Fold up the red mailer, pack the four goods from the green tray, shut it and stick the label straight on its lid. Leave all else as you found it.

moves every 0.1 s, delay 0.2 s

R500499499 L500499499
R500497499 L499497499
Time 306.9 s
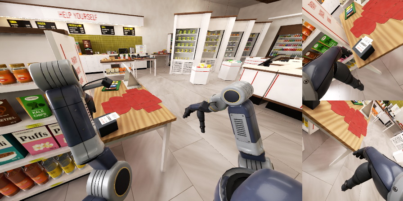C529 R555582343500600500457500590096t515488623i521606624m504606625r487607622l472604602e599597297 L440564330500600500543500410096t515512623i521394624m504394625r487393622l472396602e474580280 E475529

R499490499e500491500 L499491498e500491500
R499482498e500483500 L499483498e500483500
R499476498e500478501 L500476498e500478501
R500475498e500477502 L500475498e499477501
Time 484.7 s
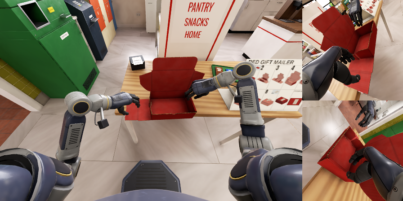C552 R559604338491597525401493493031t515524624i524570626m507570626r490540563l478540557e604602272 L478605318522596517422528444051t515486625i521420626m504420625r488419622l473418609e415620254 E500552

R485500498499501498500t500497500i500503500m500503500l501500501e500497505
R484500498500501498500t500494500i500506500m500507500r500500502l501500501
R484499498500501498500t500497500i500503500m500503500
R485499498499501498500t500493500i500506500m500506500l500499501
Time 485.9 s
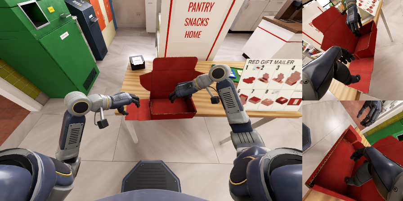C552 R542613336500598521400501497061t515509624i524585626m507585626r490541566l478539559e598606274 L478605318522596517422528444051t515486625i521420626m504420625r488419622l473418609e415619254 E500552

R500524499
R500520499
R500517500
R501513500
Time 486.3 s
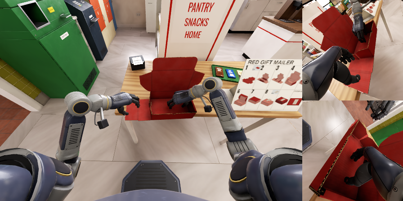C552 R542627336500598521400501497062t515509624i524585626m507585626r490541566l478539559e596611268 L478605318522596517422528444051t515486625i521420626m504420625r488419622l473418609e416620254 E500552

R502513501
Ri502502501
hold
hold
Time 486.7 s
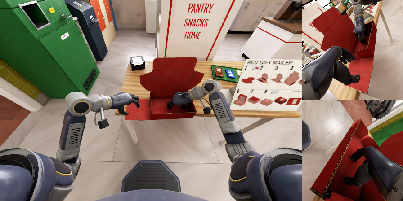C552 R542628337497598522400498497061t515509624i522584625m507585626r490541566l478539559e595612269 L478606319522596517422528444051t515486625i521420626m504420625r488419622l473418609e416620255 E500552

Ri502503501
L501500501
Rt501499501i503503501 L501500502
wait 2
Rt500498500i503503501
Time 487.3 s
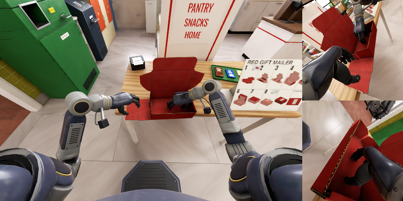C552 R542627337497598522400498497061t515509624i523585625m507585626r490541566l478539559e596612269 L478605319522596517422528444051t515486625i521420626m504420625r488419622l473418609e416620255 E500552

L501500501
Rt500497500i503504501 L502501504499497499500t500497500i500502500m500501500r500503500l500502500
L504502509497491497500t501490499i500506499m500503500
Rt500497500 L506503512496487495500t500495500i500505500m500505500r500505500l500504500
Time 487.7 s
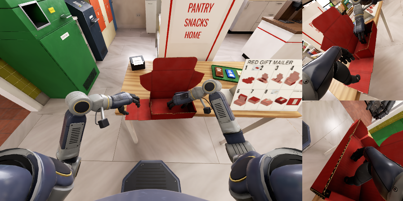C552 R542627337497598522400498497061t515509625i523584625m507585626r490541566l478539559e595612269 L478606320522596517423528443051t515486625i521421626m504420625r488420622l473418609e416620255 E500552

Ri503505501 L506504512497485495500t500496500i500504500m500502500
L506504512497485495500t500488498i500508499m500504499r500505500l500505500
L506503512497485495500t500499500i500502500m500501500e506503501
Rt500497499i503505500 L506503512496485496500t501491498i500506499m500504499r500505500l500506500e505502503
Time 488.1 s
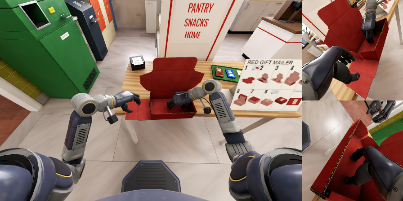C552 R542627337497598522400498497062t515508625i524585626m507585626r490541566l478539559e595612268 L481607325526595517439530426037t515478624i521428625m504424625r488425622l473423609e421622255 E500552

R500513500 L506503513496485495500t500502501i500501500m500502500l500502500e508502503
Ri503505500 L506503513497486495500t500499500i500504500m500504500r500505500l500504500
Rt500499500 L505503512497486495500t499500501m500504501l500504500
L505503512497485495500t500498501i500504501m500506501r500505500
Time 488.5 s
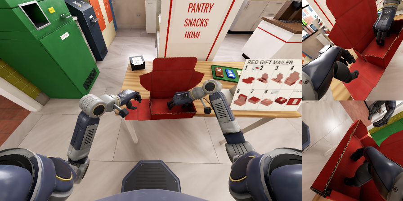C552 R542627337497598522400497497064t515506624i524585625m507585626r490541566l478539559e595612268 L483608330529594517459529413029t515474624i521432625m504427625r488430622l473427609e423623256 E500552

Rt500500501 L506504512497485496500t500498500i500503500l499504500
L506504512496485496500t500496500i500505500m500505500r500506500l499505500
Rt500501500 L506503512496485495500t500495500m500506500l500505500
L505503512497485495500i500505500m500506500r500506500l500506500
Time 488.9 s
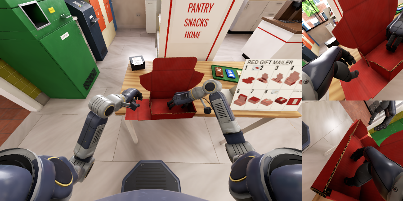C552 R542627337497598522400498497063t515507624i524585625m507585626r490541566l478539559e595612268 L486610335532593519482526405021t515471624i521436625m504434626r488436622l472433610e427624259 E500552

L505504512497486495500t500496500i500504500m500506500l500505500
Rt500501500 L507506511497487496500t500496500i500505500m500506500r500504500l500505500
L509509509497489497500t500496500
L513513506498493497500t500492497i500505498m500503498
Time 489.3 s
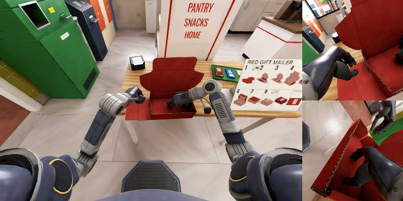C552 R542627337497598522400497497063t515507624i524586625m507585626r490541566l478539559e595612268 L489612340534591522505521402010t515466624i521442626m504441626r488442622l472440610e430623263 E500552

Rt500502500 L518516504t500498500i500501500m500501500
L521514501500499500500i500499500
L521507498e504498509
L521502498e503496514
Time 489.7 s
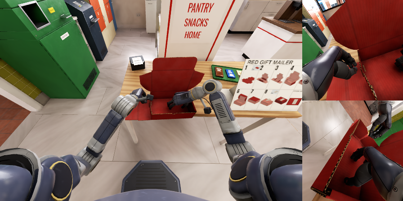C552 R542627337497598522400497497063t515507624i524586625m507585626r490541566l478539559e595612268 L496617342535591522512519403003t515462624i521444625m504444626r488443622l473441610e433624264 E500552

Rt500502501 L521501501e504495517
L522501503
L521500506
Rt501503500 L518500507
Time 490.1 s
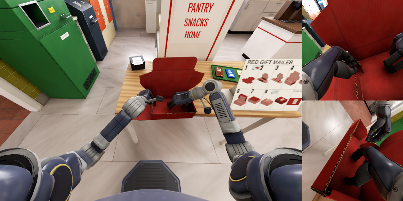C552 R542627337497598522400498497063t515507625i524586625m507585626r490541566l478539559e595612268 L506618342535591523512519403004t515462624i521444625m504444626r488443622l473441610e435621272 E500552

Rt500501500i501502501 L513500505
Rt500505499i500498500m499497499r500500499l501501499 L503500502
Rt501509500i500495500m499495499r500500497l501500497 L492500498
Rl501500497 L482501494
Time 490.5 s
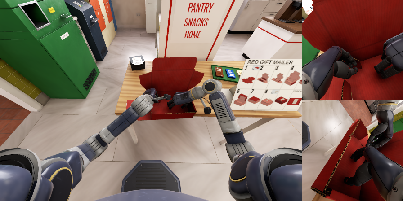C552 R542627337497598522400498497063t514507624i523586625m507585625r490541566l479539559e595612268 L511618344534591523512519403004t515462624i521444625m504444626r488443622l473441610e437619276 E500552

Rt501508500i500496500m500499500r500500497l501500497 L474500493i500500501
Rt501506500i501497501m500502501r500500497l500500498 L470497495e489507478
Rt501504500i501498501r500500497l500501498 L469493497e489504483
Rt502503500i501499501m500502500r500501498 L469486496500501501500i500500499m500499499r500499500l500499500
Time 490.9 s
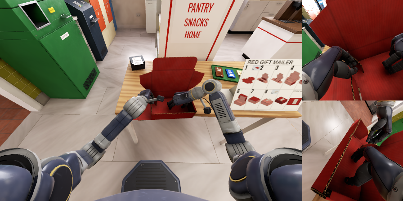C552 R542627337498598522400498497059t514509624i523585624m506582625r490540562l479539556e595612269 L501617341535591523512520403004t515462624i521443626m504444626r488443622l473441610e434623268 E500552

Rt501502500m500502500r500501500l500501500 L470478492501502502500
Rt501501500r500500501l500500502 L474477486503505504500t500503500i500497500m500497500r500497500l500497500
Ri501500501r500500502 L480484480506510506500
Rr500500502l500499502 L484490476507513508500t500505500i500495500m500495500r500495500l500495500
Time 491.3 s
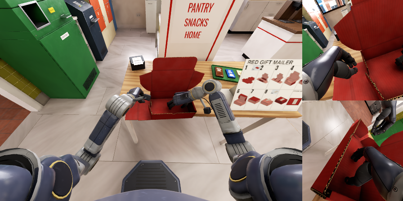C552 R542627337497598522400498497060t514509624i523585625m506584625r490541561l479540555e595612268 L488609337533591524508523403005t515463624i521443625m504443625r488442622l473440610e430623263 E500552

Rt501501500 L485491475508514509500e504508468
Rr500500502l500500501 L486492475508514509500t500506500i500495500m500495500r500495500l500495500
L486493474508514509500t500504500
Rt501500500m500501500l501500501 L489494481506511507500
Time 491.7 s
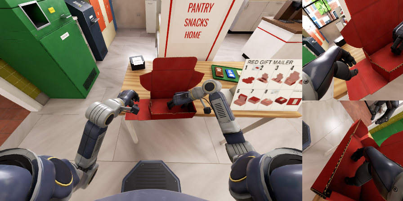C552 R542627337497598522400498497061t514509624i523585625m506584625r490541563l478539557e595612268 L481605327527592529485534407016t515468624i521438625m504437625r488437622l473435610e433627249 E500552

L495497492503505504500i500499500
hold
hold
L500501501
